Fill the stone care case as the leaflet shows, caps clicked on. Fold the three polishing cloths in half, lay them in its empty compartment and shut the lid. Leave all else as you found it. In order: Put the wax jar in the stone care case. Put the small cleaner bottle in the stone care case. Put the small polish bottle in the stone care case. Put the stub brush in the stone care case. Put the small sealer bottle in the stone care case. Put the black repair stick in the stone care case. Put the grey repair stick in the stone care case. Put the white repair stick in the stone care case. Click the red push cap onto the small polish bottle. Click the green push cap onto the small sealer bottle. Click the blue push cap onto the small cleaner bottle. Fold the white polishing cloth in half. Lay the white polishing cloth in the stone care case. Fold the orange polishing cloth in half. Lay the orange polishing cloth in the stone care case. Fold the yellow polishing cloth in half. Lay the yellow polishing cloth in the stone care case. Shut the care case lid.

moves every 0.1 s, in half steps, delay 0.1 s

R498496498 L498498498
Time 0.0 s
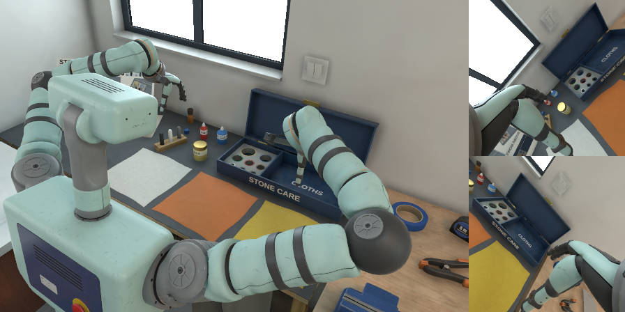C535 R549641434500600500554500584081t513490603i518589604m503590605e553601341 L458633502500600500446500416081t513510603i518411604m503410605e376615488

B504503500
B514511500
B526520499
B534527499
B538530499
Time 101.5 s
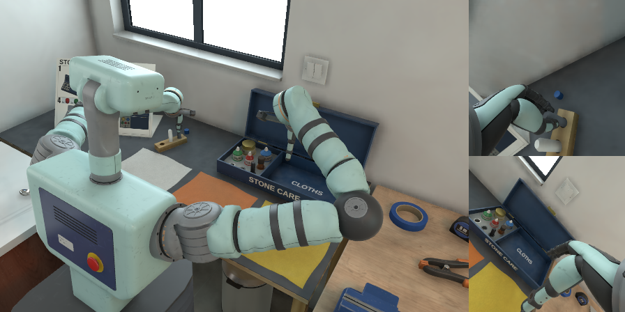C535 R547643461500600500554500584081t513490603i518589604m503590605e559621374 L450698575500600500505500400011t512473605i518449606m504450606e382655522

Lt501491497i500505498m500501499
Lt500488496i499506498m500501499
Lt500490497m500502499
Lt501490497i500507498m500504499
Li500507498m500504498
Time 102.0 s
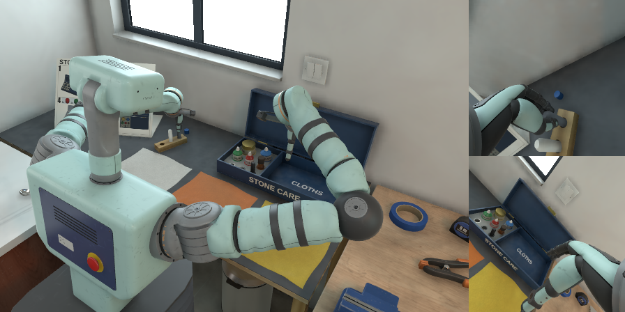C535 R547643461500600500554500584081t513490603i518589604m503590605e559621374 L450699576500600500505500400010t512471604i518450605m504449605e382655522

hold
Lt501490497
Lt501489497i499507498
hold
Lt501488496i499508497
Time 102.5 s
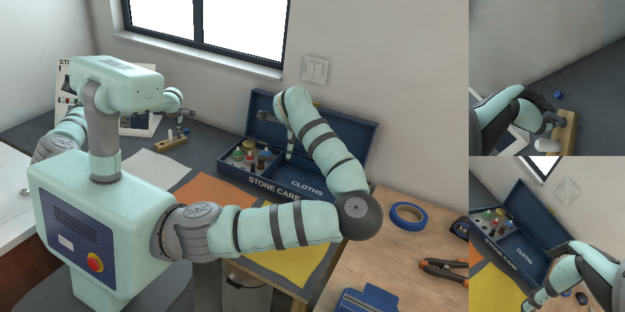C535 R547643461500600500554500584081t513490603i518589604m503590605e559621374 L450699576500600500505500400009t512471604i518450606m504449605e382655522

L498488498
L498480498
L500476498t502488496
L499476496
L498476498t502487496m500504498
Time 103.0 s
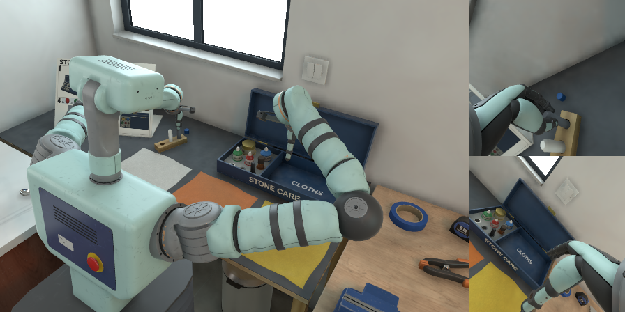C535 R547643461500600500554500584081t513490603i518589604m503590605e559621374 L450694575500600500505500400009t512471604i518450605m504449605e382653522

L498476498i500509497
L500468498
L500456498
L501438496
L507430491
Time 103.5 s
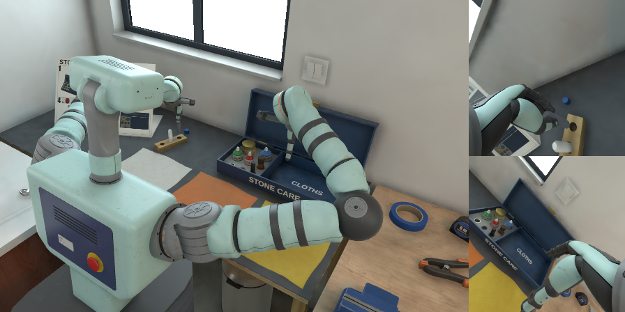C535 R547643461500600500554500584081t513490603i518589604m503590605e559621374 L451684575500600500505500400008t512471604i519451605m503449605e382648522

L523446476500502500500
L542470459500504500500
L555486449500504500500
L560494444500506500500
L562496442500506500500
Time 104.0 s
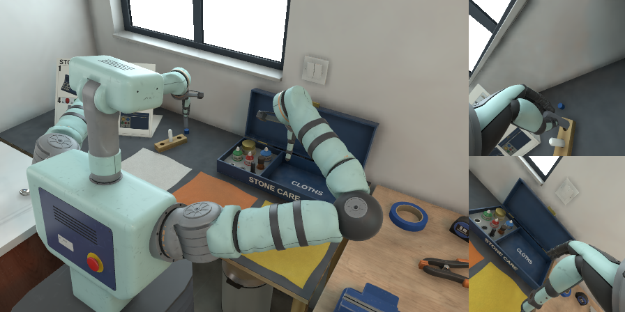C535 R547643461500600500554500584081t513490603i518589604m503590605e559621374 L463676565500600500501500400008t512471604i519451605m503449605e391644523

L562496442500506500500
L562496442500506500500
L562496442500506500500
L562498442498506500500
L562498442498506498500
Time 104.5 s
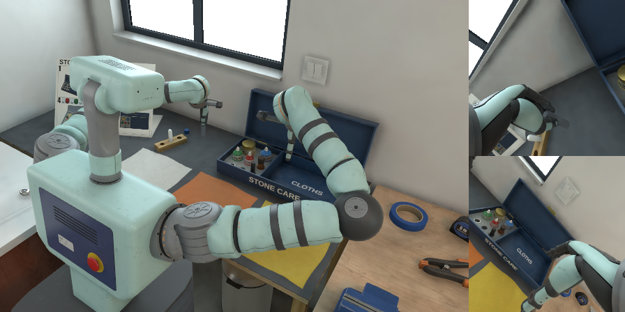C535 R547643461500600500554500584081t513490603i518589604m503590605e559621374 L481676549500600500496500400008t512471604i519451605m503449605e405643521

L562496442500506498500
L560496442
L560496442500504500500
L560496442500506500500
L560496442500506498500
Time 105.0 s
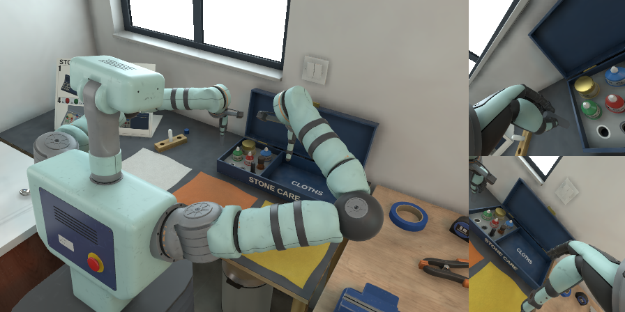C535 R547643461500600500554500584081t513490603i518589604m503590605e559621374 L499676533499600500491500400008t512471604i519451605m503449605e422641515

L560498444500506498500
L553510449500506498500
L542522459
L527536476500502500500
L513546490
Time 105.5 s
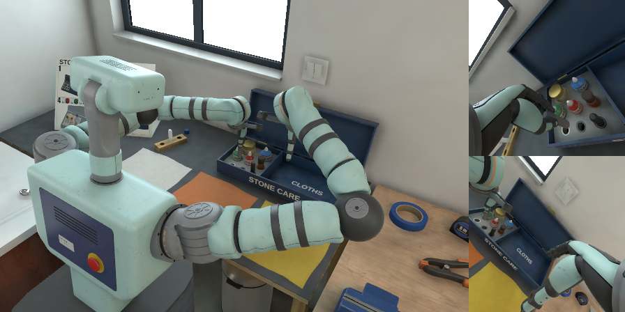C535 R547643461500600501554500584081t513490603i518589604m503590605e559621374 L513682521500600499487499401008t512471604i519451605m503449605e435643507

L503538495
L499524496
L498512498502500498500
hold
hold
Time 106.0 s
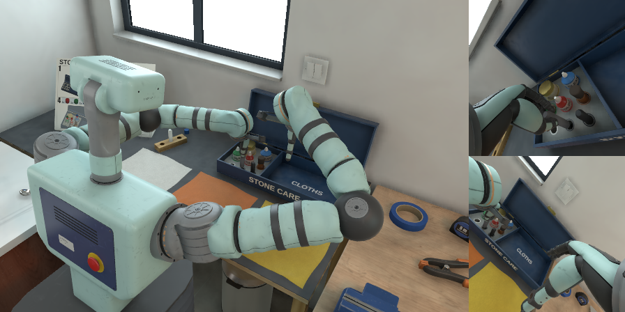C535 R547643461500600501554500584081t513490603i518589604m503590605e559621374 L514689521500600500487500401008t512471604i519451605m503449605e436647507

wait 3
L494496501
Li498509496
hold
hold
L495498497502500500500
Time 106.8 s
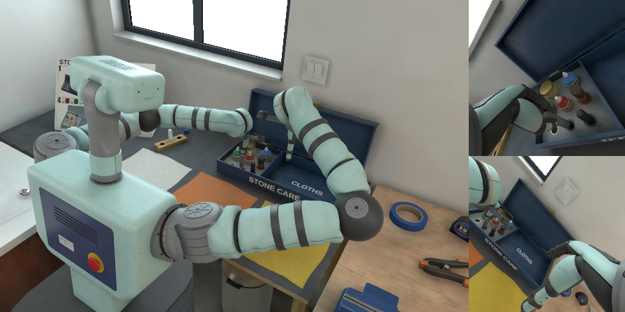C535 R547643461500600501554500584081t513490603i518589604m503590605e559621374 L514689521500600500487500401009t512471604i517451605m503449605e435647507

L495502495506500497500
L497506494508500497500
L497508496t502491497i500506498m501503499
L496508499502500500500
L496508499
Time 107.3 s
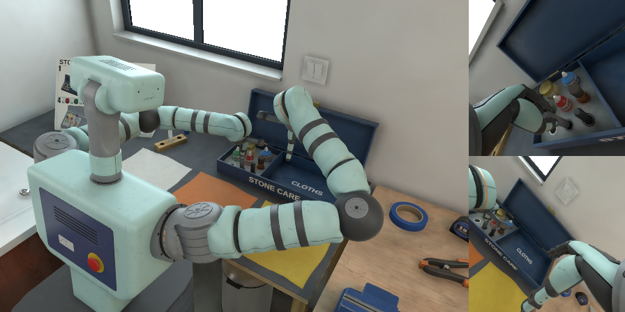C535 R547643461500600501554500584081t513490603i518589604m503590605e559621374 L514691520502600504487504401009t513471605i517450605m504450605e435648507

L496508499t501490497
L496508501
L498506500
L498506498
L496508499
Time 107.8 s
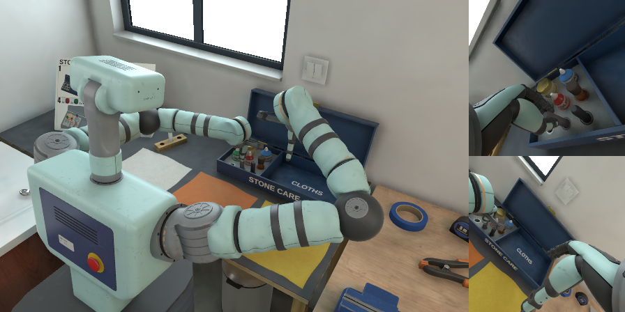C535 R547643461500600501554500584081t513490603i518589604m503590605e559621374 L514694520502600504487505401009t513472604i517450605m504449605e435650507

L496508499
L498506498
L498506498
L496508499
L496508499
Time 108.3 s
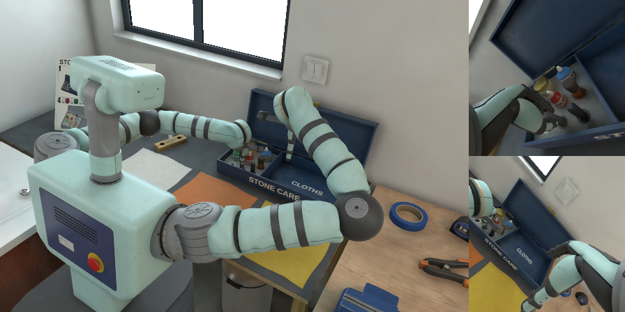C535 R547643461500600501554500584081t513490603i518589604m503590605e559621374 L514697520502600504487505401009t513472604i517450605m504449605e435652507

L496504499
L498500498
L498500498t500489496i500507498
Lt500488496i500508498
Lt500486495i499509497m500504499
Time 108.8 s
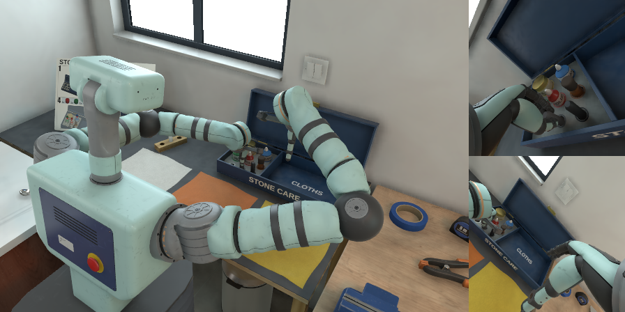C535 R547643461500600501554500584081t513490603i518589604m503590605e559621374 L514698520502600505487505401009t513471604i518450605m504449605e435652507

Lt500493498i499505498m500502499
Lt500501500i499500500m500501500
Li500499500m500499500
Lt501502500i500498500m500498500
Lt500502500i500498500m500497500
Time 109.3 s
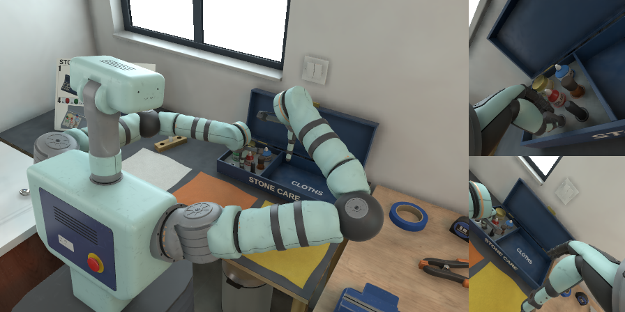C535 R547643461500600501554500584081t513490603i518589604m503590605e559621374 L514698520502600504487505401012t513473604i517449605m504448605e435652507

Lt500503500i500497500m500497500
Lt500505500i500495500m500496500
hold
hold
hold
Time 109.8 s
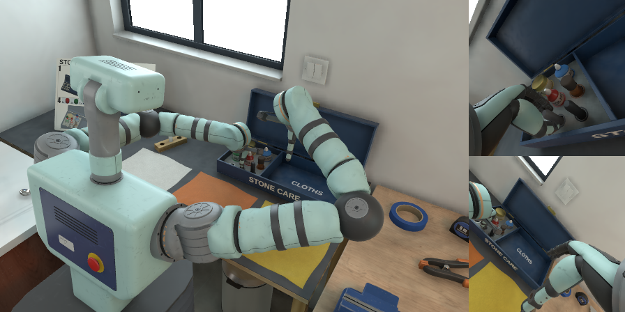C535 R547643461500600501554500584081t513490603i518589604m503590605e559621374 L514698520502600504487505401022t513478604i517444605m504444605e435652507

hold
hold
L496480499
L496460501
L492444503
L483438507m500499500
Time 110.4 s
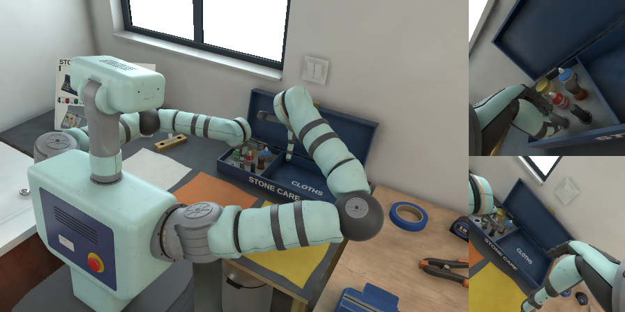C535 R547643461500600501554500584081t513490603i518589604m503590605e559621374 L513691521502600504487505401023t513478604i517443605m504443605e435649508

L467450519500498500500
L450470532500496500500t500501500i500499500
L437486540500494500500
L430494545498494500500m500499500
L430496545498494500500
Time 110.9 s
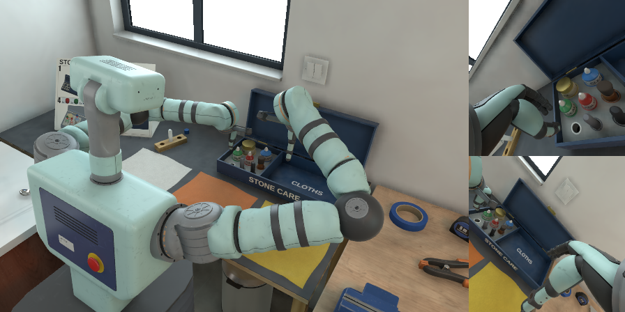C535 R547643461500600501554500584081t513490603i518589604m503590605e559621374 L500684530502600504491504401024t513479604i517442605m504442605e422645515

L432494545498494502500t500501500i500499500
L430494545498494502500
L430494545498496500500t500501500m500499500
L430496545498496500500
L430496545498494502500t500501500i500499500
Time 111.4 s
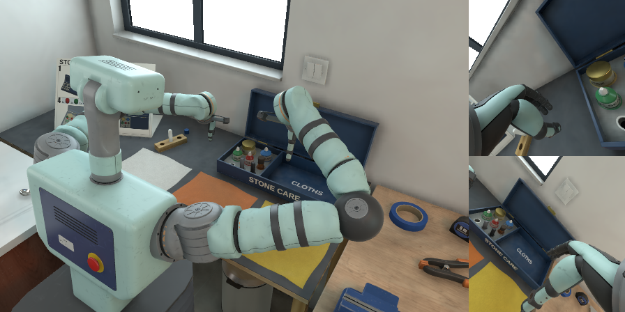C535 R547643461500600501554500584081t513490603i518589604m503590605e559621374 L481683543502600503495503400026t513480604i517441605m504441605e404645521

L430496545498494502500
L432494545498494500500t500501500m500499500
L430496545498494500500
L430496545t500501500i500499500
L432494545500496502500
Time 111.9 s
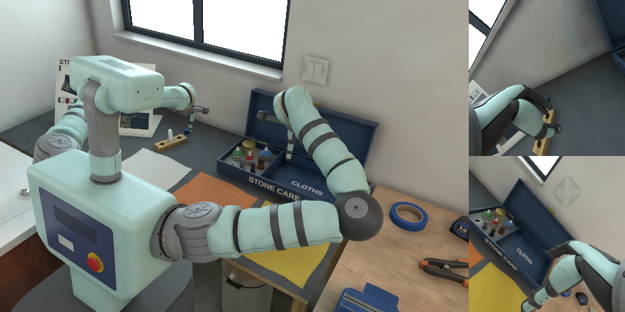C535 R547643461500600501554500584081t513490603i518589604m503590605e559621374 L462683556501600501500501400028t512481604i517440605m504440605e386645523

L432496545498494502500t500501500
L434502543498494500500
L439510540500494500500
L452520532
L465530524
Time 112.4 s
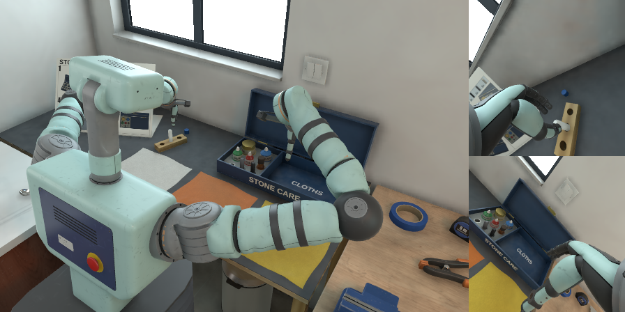C535 R547643461500600501554500584081t513490603i518589604m503590605e559621374 L445685567500600500505500400029t512481604i517440605m504440605e374646521

L476528516
L483518509
L492508503500500500500
L498500498
hold
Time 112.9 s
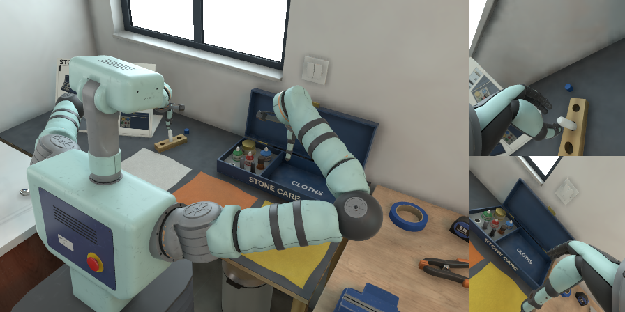C535 R547643461500600500554500584081t513490603i518589604m503590605e559621374 L442690570500600500505500400029t512481604i517440605m504440605e371648521

hold
hold
hold
L500498498
L501498496
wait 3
L500504498
L500510498
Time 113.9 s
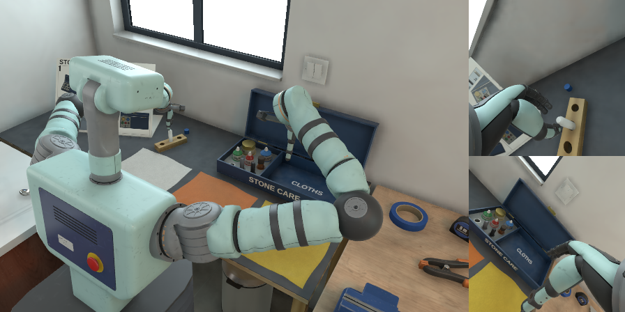C535 R547643461500600500554500584081t513490603i518589604m503590605e559621374 L442691569500600500505500400029t512481604i517440605m504440605e372648521

L500516498
L500522498
L501522496
L501518496
L500512498
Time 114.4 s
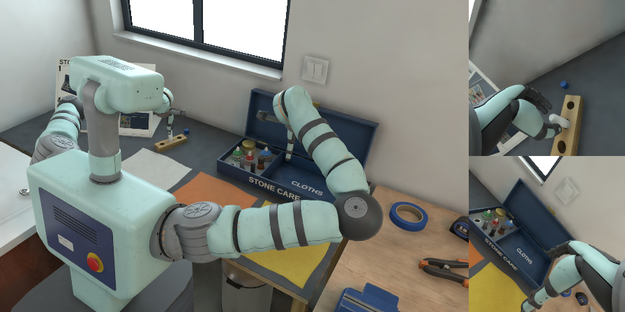C535 R547643461500600500554500584081t513490603i518589604m503590605e559621374 L443697569500600500505500400029t512482604i517440605m504440605e372651521

L500506498
L499502496
hold
hold
hold
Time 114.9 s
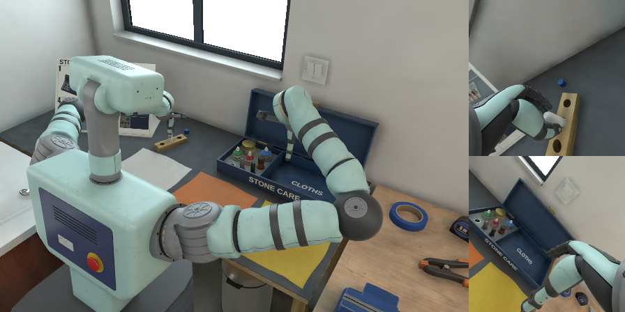C535 R547643461500600500554500584081t513490603i518589604m503590605e559621374 L443698569500600500505500400029t512482604i517440605m504440605e372652521

Lt500495500i500505500m500505500
hold
Li500505500
Lt500496500i500505500m500505500
Lt500497500i500505500m500505500
Lt500497500i500505500m500505500
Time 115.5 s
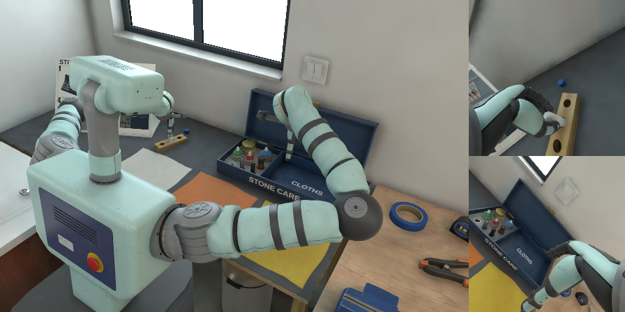C535 R547643461500600500554500584081t513490603i518589604m503590605e559621374 L443698569500600500505500400016t512475604i517447605m504447605e372652521

Lt500496500i500505500m500505500
Lt500496500i500505500m500505500
Lt500501500m500501500
Lt501495499i500503499m500501499
Lt501489496i500505497m500502498
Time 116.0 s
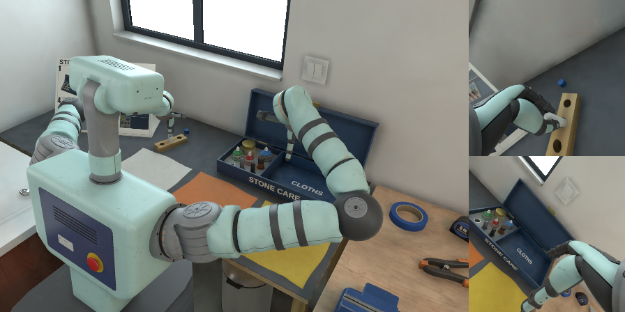C535 R547643461500600500554500584081t513490603i518589604m503590605e559621374 L443698569500600500505500400012t512475605i517452606m504451605e372652521

Lt501486496i500506497
Lt501490497i500505498
Li500506498m500504499
hold
hold
